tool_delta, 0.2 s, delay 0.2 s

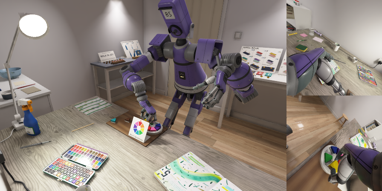R 19 550 848, -22 97 -7, 82 15 -55, 15, tips 17 25 107, 18 66 108, 6 45 62, -11 43 56. L 244 285 651, -78 62 6, -7 -18 98, 96, tips 15 12 123, 21 -106 124, 4 -106 125, -13 -107 122. Base. Camera 1342, 0 40 92, 100 1 0

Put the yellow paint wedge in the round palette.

R502503506501501505485t500504498i501493497m500500500r500500500 L500500500
